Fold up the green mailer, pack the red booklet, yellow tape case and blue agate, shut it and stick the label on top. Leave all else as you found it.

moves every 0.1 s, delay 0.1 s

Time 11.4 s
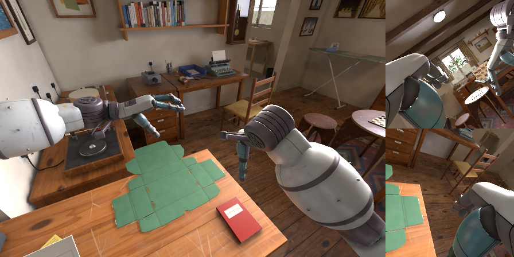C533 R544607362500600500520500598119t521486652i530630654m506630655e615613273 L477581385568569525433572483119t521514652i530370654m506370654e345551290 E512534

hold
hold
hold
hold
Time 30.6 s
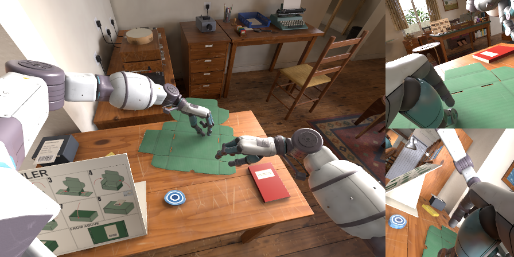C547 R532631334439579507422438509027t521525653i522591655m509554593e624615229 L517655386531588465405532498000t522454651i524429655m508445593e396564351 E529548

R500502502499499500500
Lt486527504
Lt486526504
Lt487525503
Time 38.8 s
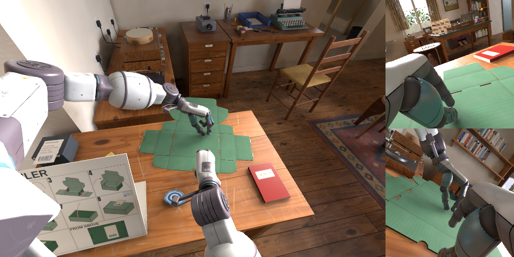C547 R510653340503589545507455589027t521525653i522591655m509554593e553655194 L516655387531589466405533498000t521452653i524429655m508445593e396564351 E529549

R501508512
R502507516t501497500 Lt498529503
R502506519 Lt498530503
R502506517t501496501 Lt499530504
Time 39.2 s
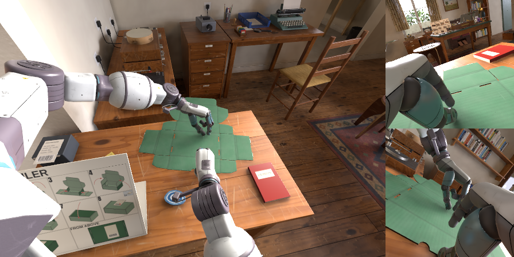C547 R511653344503589545507455589030t521522653i522591655m509554593e553655198 L517655387531589466405533498000t520453652i524429655m508445593e396564351 E529549

hold
Rt501505501
Rt501508500 Lt500529504
Rt502509500
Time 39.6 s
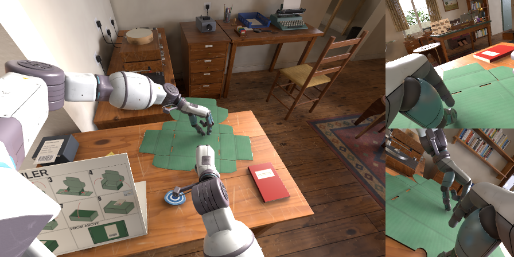C547 R511652346503590543507457590034t521518654i522591655m509554593e552655201 L517655387531589466406533499000t520453652i524429655m508445593e396565352 E529548

R501510507t502510500
R501508505504500499500t502511500 Lt501529505
R501506503506500499500t502512499
R501505503508500499500t502514499 Lt501530505
R501502503508500499500t502514499
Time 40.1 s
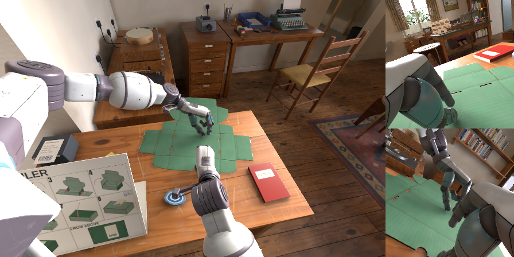C547 R511652345503589545507454589033t521519654i522591655m509554593e552655198 L517655387531589466406533498000t521453652i524429655m508445593e396564351 E529549

R501499503508500499500t502515499 Lt501530504
R501497504508500499500t502516498
R501494505507500499500t502517498 Lt501530504
R501493506t502519497e503499498
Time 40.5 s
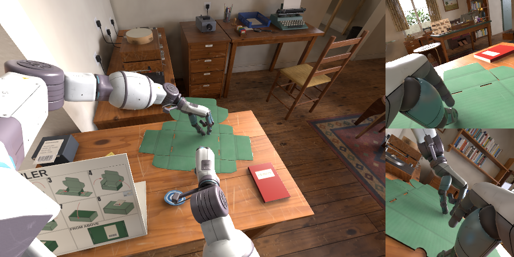C547 R511651344504585552507448585034t521518654i522591655m509554593e551655194 L517655387531589466406533498000t522453653i524429655m508445593e396564351 E529549

R501495506504499500500t502520497e504499501
Rt502521496e503500500
Rt502523496
Rt502524496
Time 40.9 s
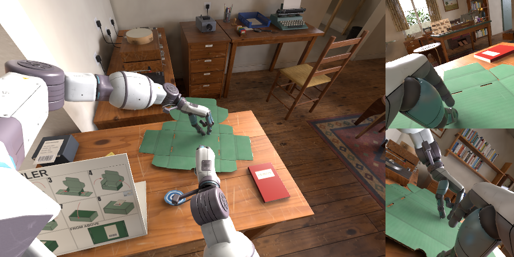C547 R511649344504584554506446584034t522518654i522591655m509554593e552655194 L517655387531589466406533498000t522453653i524429655m508445593e396564351 E529549

Rt502524496
Rt502525495
R501499508t502526495 Lt501531504
R501495509t502527495
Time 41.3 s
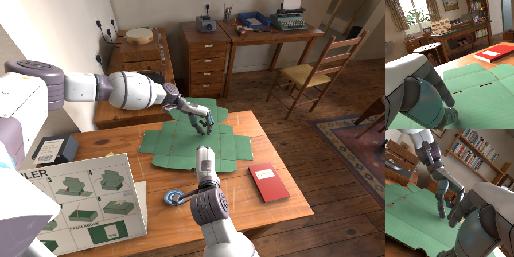C547 R511649344504584554506446584033t522520654i522591655m509554593e552655194 L517655387531589466406533498000t522453653i524429655m508445593e396564351 E529549

R501491512t502527495
R501489514t502528494 Lt501531504
R502488518502500500500t502529494
R503488521501500500500e504499522
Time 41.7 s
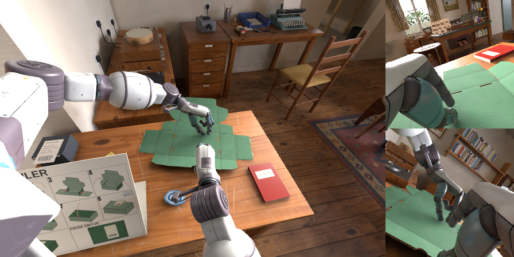C547 R511644346504584554506446584031t520521653i522591655m509554593e552655198 L517655387531589466406533499000t521454653i524429655m508445593e396564351 E529549

R503489526500499500500t503526494
R501490526499497500500t500496501
R501490525499494500500t499481505
R501492526498493500500t499480505
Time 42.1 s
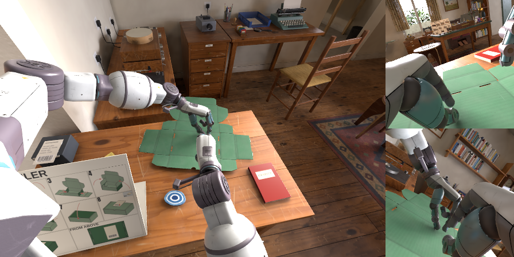C547 R511640354503585553505447585011t522542650i522591655m509554593e555654209 L517655387531589466405533498000t523455653i524429655m508445593e396564351 E529549

R502499528498491500500t499487502 Lt499529503
R500507528497489500500
R500513524497487500500 Lt499528504
R499512520497486500500
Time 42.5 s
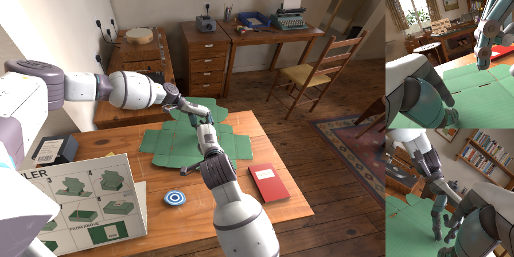C547 R511640364497586550493450586027t521525653i522591655m509554593e566650222 L517655387531589466405532498000t522455652i524429655m508445593e396564351 E529548

R500512515499486501500
R501511512502487501500e536486510
R501511508503491502500e527490504 Lt498528504
R500507505
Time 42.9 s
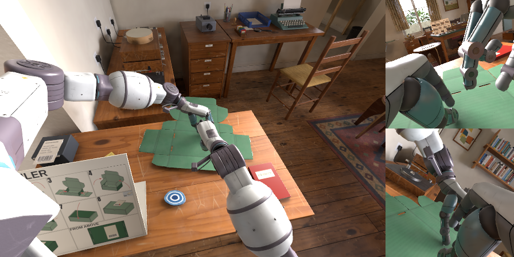C547 R511644370488586549478450583028t521524653i522591655m509554593e579645227 L516655387531589466405532498000t522454653i524429655m508445593e396564351 E529548

R499500500
R499490492
R501483481499501500500 Lt498527504
R504479469499504500500
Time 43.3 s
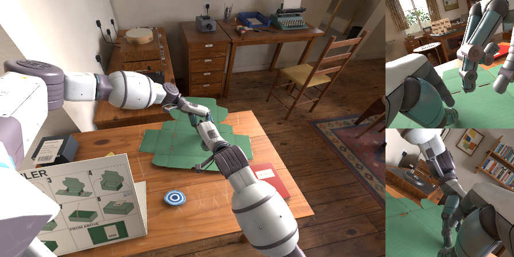C547 R511642368486586550477448583028t521524653i522591655m509554593e580645225 L516655387531589466405532498000t522454653i524429655m508445593e396564351 E529549

R508480465499503500500
R512484467499497500500
R514490477500489500500
R515497486500483501500
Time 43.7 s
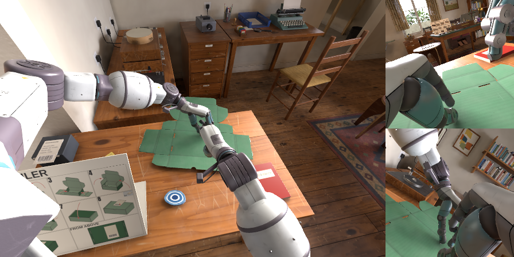C547 R514634354486586549477449583028t521524653i522591655m509554592e588644217 L517655387531589466405533498000t521454653i524429655m508445593e396564351 E529548

R514501491501480502500 Lt499527503
R514501493501479503500
R514501493501478503500
R515501494500478502500 Lt498527504
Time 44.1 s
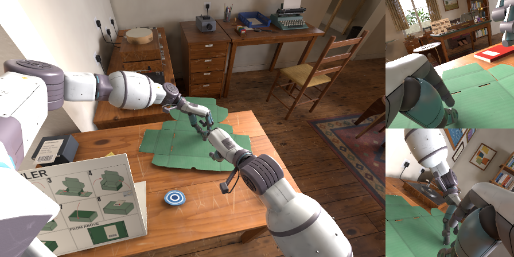C547 R518633349472584546457447573028t521524653i522591655m509554592e613628218 L516655387531589466405532498000t522454652i524429655m508445593e396564351 E529549

R514501494500480502500
R513501495500482503500
R512501496500484503500
R512501497500485502500e521469510 Lt498526504
